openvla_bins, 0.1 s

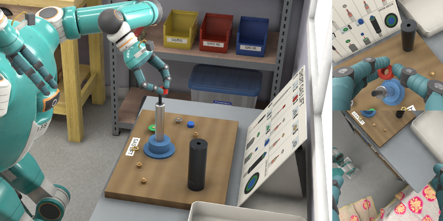R -302 -75 1260, 38 69 62, 62 30 -72, 126, tips 0 -75 146, 12 74 147, -12 74 147. L -10 -66 1573, 62 78 14, -61 58 -54, 9, tips 0 14 143, 12 -5 143, -12 -19 147. Base. Camera 1040, 2 -85 -52

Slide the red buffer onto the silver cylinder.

128 128 128 128 128 128 255 128 128 128 128 128 128 128 128 128 128 126 132 128 128 128 0 128 127 129 128 128 128 128 128 128 128 128 128
